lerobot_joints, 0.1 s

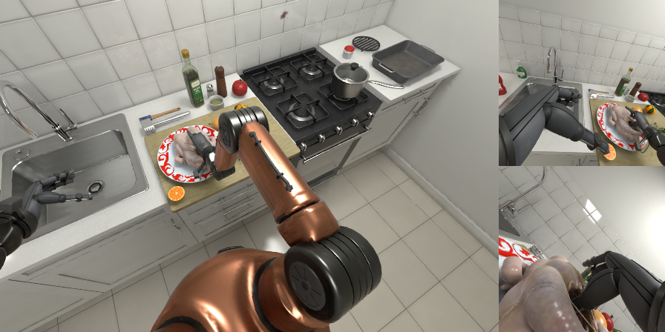R joints 1 82 -12 84 -9 -69 -6, 662 -114 110, 72 9 -69, 69 9 72, 60, tips 12 -11 103, 13 88 104, 5 36 62, -8 34 55. L joints 24 15 -2 133 -73 -37 90, 455 199 359, 24 -81 -54, -94 -33 7, 81, tips 13 10 103, 18 -89 104, 3 -89 105, -11 -90 102. Torso joints 361. Camera 42 -34 827, 48 -26 -84, -48 -88 0
{"right_j1.pos": 1.0, "right_j2.pos": 82.3, "right_j3.pos": -12.0, "right_j4.pos": 84.1, "right_j5.pos": -9.3, "right_j6.pos": -69.2, "right_j7.pos": -5.9, "right_grip.pos": 74, "right_thumb_x.pos": 12.3, "right_thumb_y.pos": -10.6, "right_thumb_z.pos": 103.0, "right_index_x.pos": 12.7, "right_index_y.pos": 87.5, "right_index_z.pos": 104.3, "right_middle_x.pos": 5.4, "right_middle_y.pos": 36.4, "right_middle_z.pos": 62.5, "right_ring_x.pos": -8.4, "right_ring_y.pos": 34.0, "right_ring_z.pos": 55.2, "left_j1.pos": 23.5, "left_j2.pos": 15.2, "left_j3.pos": -2.4, "left_j4.pos": 132.9, "left_j5.pos": -72.8, "left_j6.pos": -36.5, "left_j7.pos": 89.7, "left_grip.pos": 100, "left_thumb_x.pos": 12.6, "left_thumb_y.pos": 10.3, "left_thumb_z.pos": 103.3, "left_index_x.pos": 17.8, "left_index_y.pos": -89.0, "left_index_z.pos": 104.3, "left_middle_x.pos": 3.3, "left_middle_y.pos": -89.5, "left_middle_z.pos": 105.3, "left_ring_x.pos": -10.6, "left_ring_y.pos": -90.1, "left_ring_z.pos": 102.1, "t1.pos": 361.1}

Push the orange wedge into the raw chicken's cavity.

{"right_j1.pos": 2.3, "right_j2.pos": 85.3, "right_j3.pos": -11.9, "right_j4.pos": 80.7, "right_j5.pos": -10.5, "right_j6.pos": -74.3, "right_j7.pos": -5.4, "right_grip.pos": 74, "right_thumb_x.pos": 13.2, "right_thumb_y.pos": -10.6, "right_thumb_z.pos": 103.0, "right_index_x.pos": 12.3, "right_index_y.pos": 88.8, "right_index_z.pos": 104.1, "right_middle_x.pos": 5.5, "right_middle_y.pos": 36.3, "right_middle_z.pos": 62.1, "right_ring_x.pos": -8.4, "right_ring_y.pos": 34.0, "right_ring_z.pos": 54.8, "left_j1.pos": 23.5, "left_j2.pos": 15.2, "left_j3.pos": -2.4, "left_j4.pos": 132.9, "left_j5.pos": -72.8, "left_j6.pos": -36.5, "left_j7.pos": 89.7, "left_grip.pos": 100, "left_thumb_x.pos": 12.6, "left_thumb_y.pos": 10.3, "left_thumb_z.pos": 103.3, "left_index_x.pos": 17.8, "left_index_y.pos": -89.0, "left_index_z.pos": 104.3, "left_middle_x.pos": 3.3, "left_middle_y.pos": -89.5, "left_middle_z.pos": 105.3, "left_ring_x.pos": -10.6, "left_ring_y.pos": -90.1, "left_ring_z.pos": 102.1, "t1.pos": 361.1}
